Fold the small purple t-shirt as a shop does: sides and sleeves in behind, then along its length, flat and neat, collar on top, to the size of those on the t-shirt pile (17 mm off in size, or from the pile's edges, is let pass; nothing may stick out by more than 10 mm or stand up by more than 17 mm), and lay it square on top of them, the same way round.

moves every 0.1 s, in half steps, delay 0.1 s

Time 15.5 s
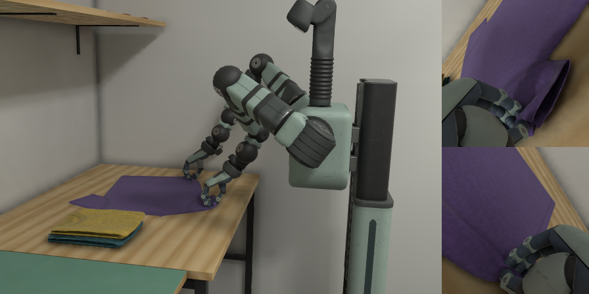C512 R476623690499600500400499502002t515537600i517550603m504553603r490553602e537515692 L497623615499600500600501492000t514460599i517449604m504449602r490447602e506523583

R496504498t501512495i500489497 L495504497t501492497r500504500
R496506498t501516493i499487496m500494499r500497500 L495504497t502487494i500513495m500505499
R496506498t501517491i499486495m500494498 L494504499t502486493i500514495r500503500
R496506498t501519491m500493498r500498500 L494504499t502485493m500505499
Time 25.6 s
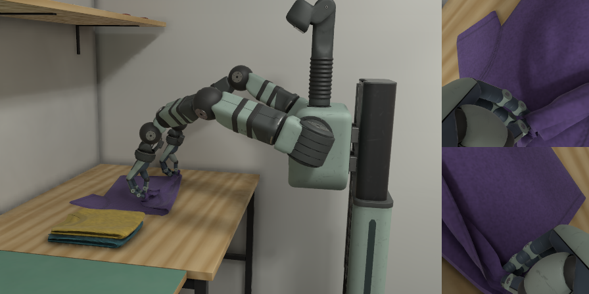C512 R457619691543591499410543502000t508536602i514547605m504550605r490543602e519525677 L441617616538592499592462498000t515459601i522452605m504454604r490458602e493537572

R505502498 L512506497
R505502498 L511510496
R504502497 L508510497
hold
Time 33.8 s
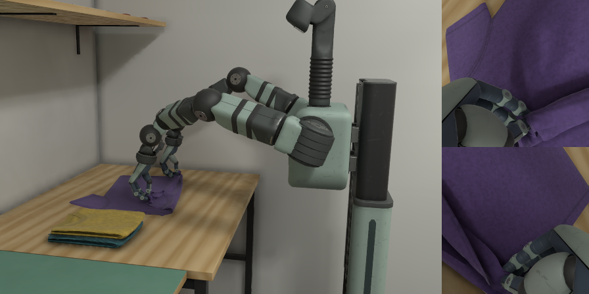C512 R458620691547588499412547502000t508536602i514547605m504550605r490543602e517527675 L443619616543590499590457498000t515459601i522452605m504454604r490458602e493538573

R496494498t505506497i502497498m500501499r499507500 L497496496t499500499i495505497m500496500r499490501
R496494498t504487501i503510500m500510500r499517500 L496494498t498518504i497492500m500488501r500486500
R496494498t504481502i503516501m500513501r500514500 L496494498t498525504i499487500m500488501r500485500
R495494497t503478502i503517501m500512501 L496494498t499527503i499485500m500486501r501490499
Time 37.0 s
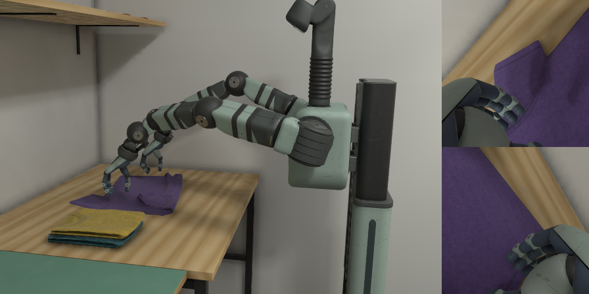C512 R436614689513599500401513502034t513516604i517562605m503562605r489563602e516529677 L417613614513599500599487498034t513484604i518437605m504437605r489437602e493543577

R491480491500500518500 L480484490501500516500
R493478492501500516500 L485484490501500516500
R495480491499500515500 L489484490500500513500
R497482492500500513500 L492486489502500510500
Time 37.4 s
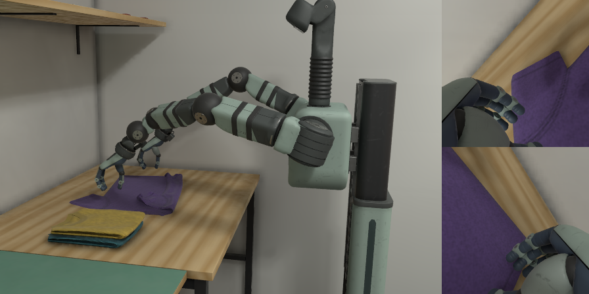C512 R433611688503600500400503502034t513516604i517562605m503562605r489563602e519526678 L414610613503600500600497498034t513484604i518437605m504437605r489437602e493540574

R501490494 L496490494
R502494496
hold
hold
hold
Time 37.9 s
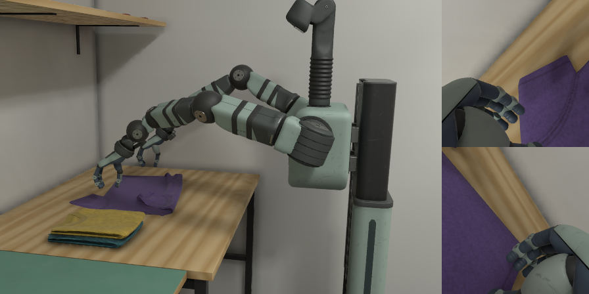C512 R433610688500600500400500502034t513516604i517562605m503562605r489563602e520525678 L413609613501600501600499498034t513484604i518437605m504437605r489437602e493539573

B501500500
B503500500
B506500500
B508500500
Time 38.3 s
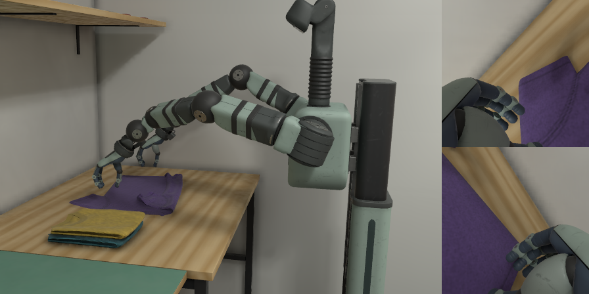C512 R432609688500600500400500502034t513516604i517562605m503562605r489563602e518525678 L411609613501600501600499498034t513484604i518437605m504437605r489437602e492539574

B510500500
B512500500
B513500500
B514500500
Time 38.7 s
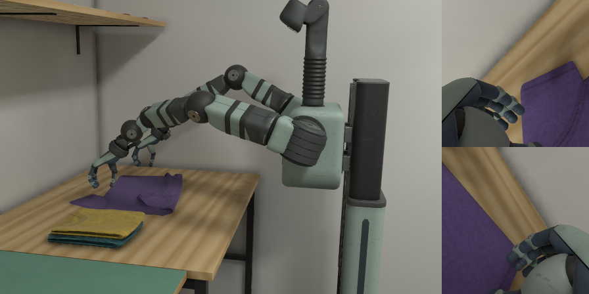C512 R426610689500600500400500502034t513516604i517562605m503562605r489563602e513525679 L406609614501600501600499498034t513484604i518437605m504437605r489437602e487540575

B515500500
B516500500
B516500500
B516500501
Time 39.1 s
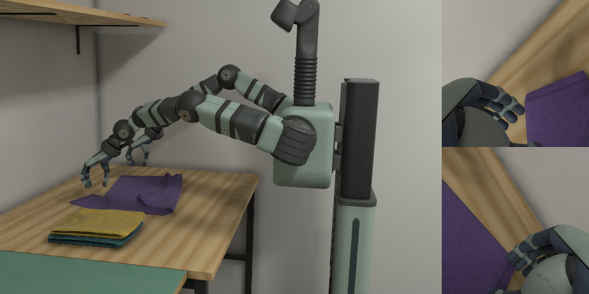C512 R421610690500600500400500502034t513516604i517562605m503562605r489563602e507525680 L400609615501600501600499498034t513484604i518437605m504437605r489437602e480539576

B515500501
B514500500
B513500499
B511500500
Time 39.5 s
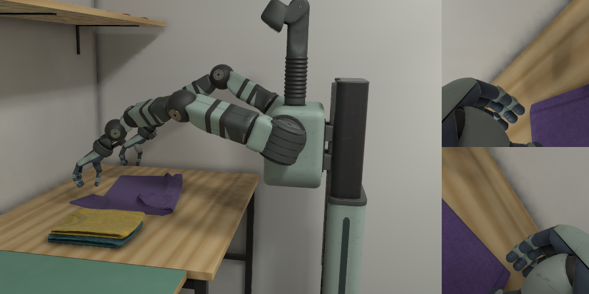C512 R414610691500600500400500502034t513516604i517562605m503562605r489563602e501525682 L394609616501600501600499498034t513484604i518437605m504437605r489437602e474539577

B509500500
B508500500
B506500500
hold
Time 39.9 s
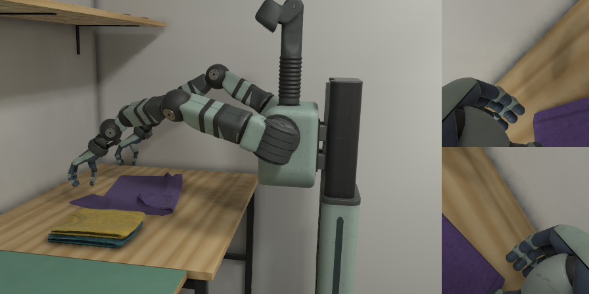C512 R411610692500600500400500502034t513516604i517562605m503562605r489563602e497525682 L391609617501600501600499498034t513484604i518437605m504437605r489437602e471539577

hold
L504498495499500502500
hold
hold
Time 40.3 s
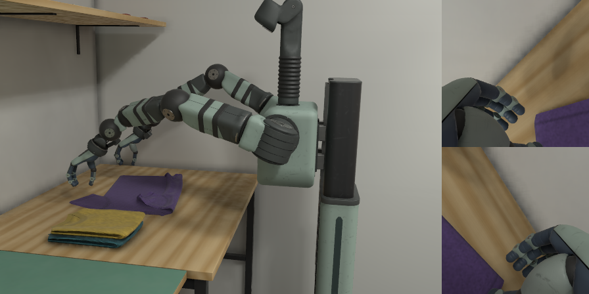C512 R411609692500600500400500502034t513516604i517562605m503562605r489563602e497525682 L391609616500600500600500498034t513484604i518437605m504437605r489437602e471539577

L503500499
hold
hold
hold
L525498499t500499500r500501500
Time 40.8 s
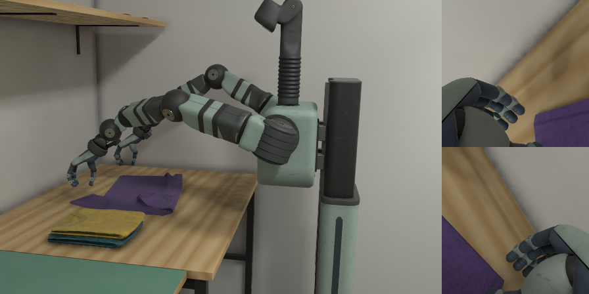C512 R411610692500600500400500502034t513516604i517562605m503562605r489563602e497525682 L391609617501600500600499498034t513484604i518437605m504437605r489437602e471539578

L548498501t500494499i500503500m500501500r500502500
L565494503499500502500t500499500i500501500
L572494504t500497500i500501500r500502500
L578496505501500503500t501491499i500505499m500503500
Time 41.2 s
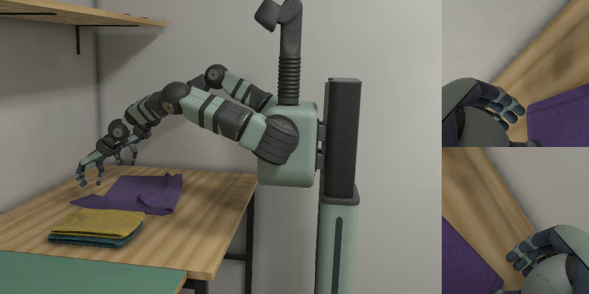C512 R411610692500600500400500502034t513516604i517562605m503562605r489563602e497525682 L401609618500600500600500498030t513482604i518439605m504438605r489439602e472530573

L581498504t500498500i500503500m500502500r500502500
L582498505t500498500m500501500
L582498505499500502500t500495499i500503500m500502500r500502500
L580502506t499501500i500501500
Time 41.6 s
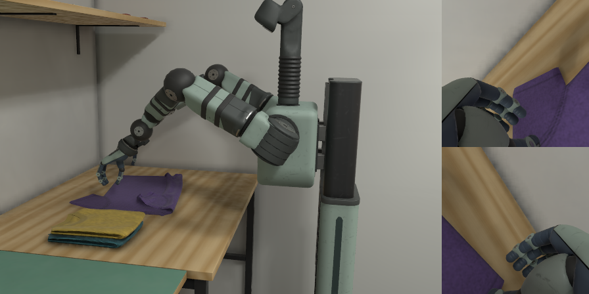C512 R411610692500600500400500502034t513516604i517562605m503562605r489563602e497525682 L420608619498600500600502498023t513477604i518442605m504440605r489441602e475522570

L575506506499500502500t500498500i500502500m500501500r500502500
L567510504t500503501i500500501
L561512503501500503500i500499500m500501500r500502500
L553514501t500496499i500502499
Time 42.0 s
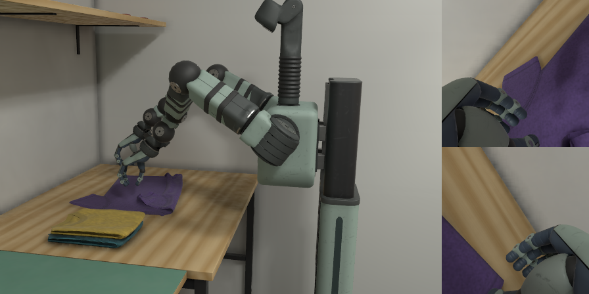C512 R411610692500600500400500502034t513516604i517562605m503562605r489563602e497525682 L433610621496600500600504498021t513477604i518444606m504441605r489443602e478519572

L546518502499500502500t500499500i500502499
L535522501499500502500i500502500m500503500r500501500
L526526502t500497499i500501500m500501500r500502500e495520515
L518528500501500503500t500501500i500499500e491524513
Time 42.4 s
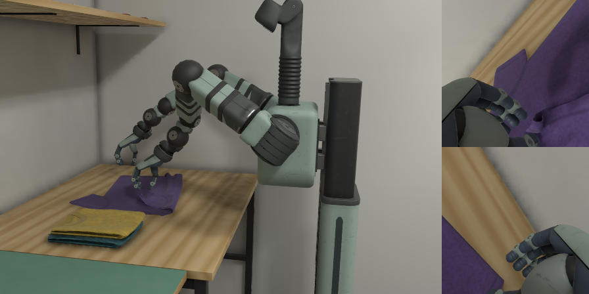C512 R411610692500600500400500502034t513516604i517562605m503562605r489563602e497525682 L442615622494600500600506497018t513475604i518446605m504444605r490444602e479521576

L512528499t500499500i500502500m500503500r500502500
L505526498t500499500i500501500m500501500r500502500
L503522499t501488497i500506499m500503499
L501512498t500500501i500500501m500501501
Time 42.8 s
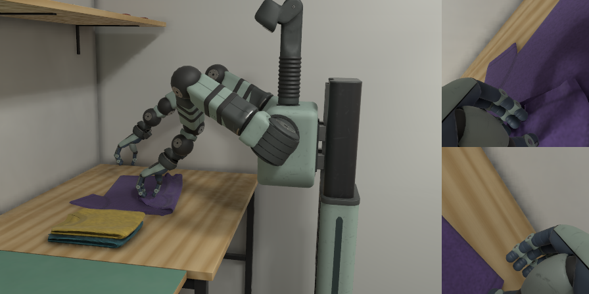C512 R411610692500600500400500502034t513516604i517562605m503562605r489563602e497525682 L443620622493600500600507497015t513474604i518447605m504445605r490447602e478524578

Lt500497499i500502500m500501500r500503500
Lt500492497i500506498m500504499r500504500
Lt501487495i499508497m500505498r500505500
L502498496499500502500t501492498i500505499m500504499
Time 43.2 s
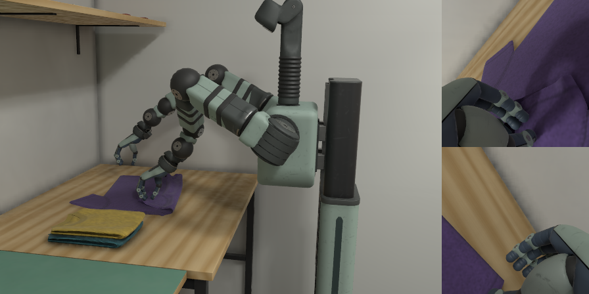C512 R411610692500600500400500502034t513516604i517562605m503562605r489563602e497525682 L443621622493600500600507497003t513466602i518452604m504448604r490450602e477525578

Lt499510503i500494502m500498501r500496500
L503500499t499512504r500495500
hold
hold
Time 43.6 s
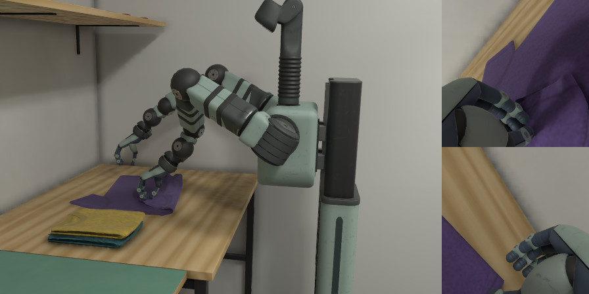C512 R411610692500600500400500502034t513516604i517562605m503562605r489563602e497525682 L443621622493600500600507497010t513471604i518448605m504448605r490448602e478525579

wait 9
Lt500501500
L501500498
hold
L501502498
hold
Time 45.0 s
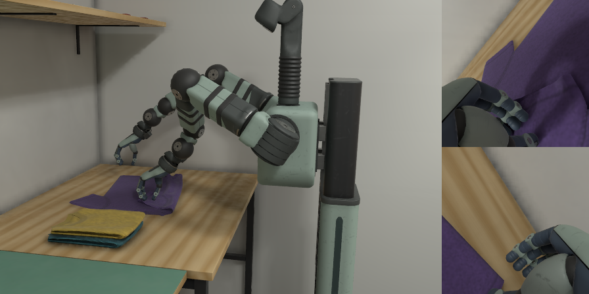C512 R411610692500600500400500502034t513516604i517562605m503562605r489563602e497525682 L443621622493600500600507497014t512474604i518447605m504447605r489447602e478525579

L499502497
L496500498t500503500i500497500m500497500r500497500
L495500497
L495500497
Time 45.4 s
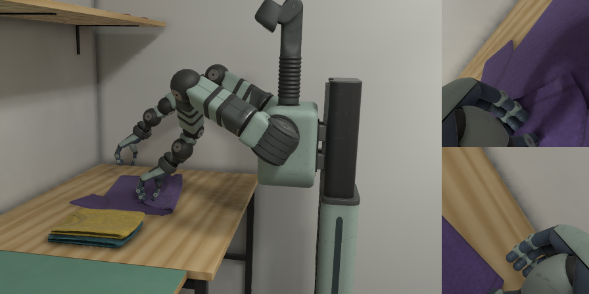C512 R411610692500600500400500502034t513516604i517562605m503562605r489563602e497525682 L442622622493600500600507497018t512476604i518445605m504445605r489445602e477526579

L495502497t500504500i500496500m500496500r500496500
L495502497i500497500m500497500r500497500
L495500497t501506500i500495500m500495500r500495500
L495500497t501503500i500498500m500498500r500498500
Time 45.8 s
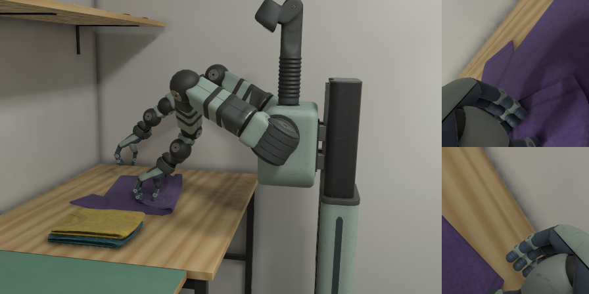C512 R411610692500600500400500502034t513516604i517562605m503562605r489563602e497525682 L441622622493600500600507497025t512480604i518442605m504442605r489442602e477526579

L494500499t500506500i500496500m500496500r500496500
L494500499t500504500i500498500r500498500
L495500497t500507500i500495500m500495500r500495500
L496500498t501503500i500497500m500497500r500497500
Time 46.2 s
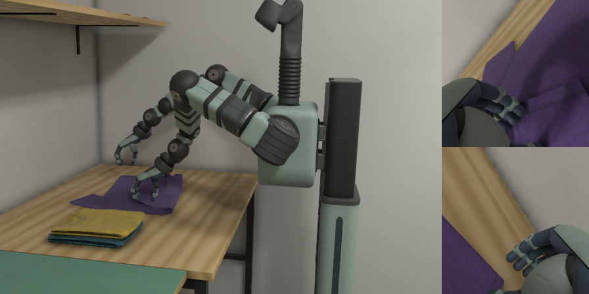C512 R411610692500600500400500502034t513516604i517562605m503562605r489563602e497525682 L439622622493600500600507497036t512487604i518438605m504437605r489437602e477526578

L496500498t501506500i500495500m500495500r500495500
L495500497t500504500i500497500m500497500r500497500
L494500499t500506499i500495500m500495500r500495500
L494500499t500504500i500497500m500498500r500498500
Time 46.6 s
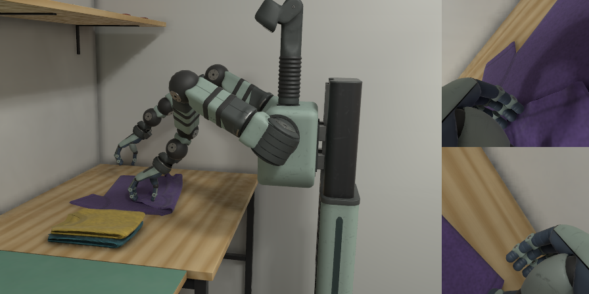C512 R411610692500600500400500502034t513516604i517562605m503562605r489563602e497525682 L438622622493600500600507497045t513491604i518434605m504433605r489433602e476526578

L495500497t501506500i500495500m500495500r500495500
L496500498t501503500i500497500m500497500r500497500
Lt501506500i500494500m500494500r500494500
Lt500509499i500492500m500492500r500492500
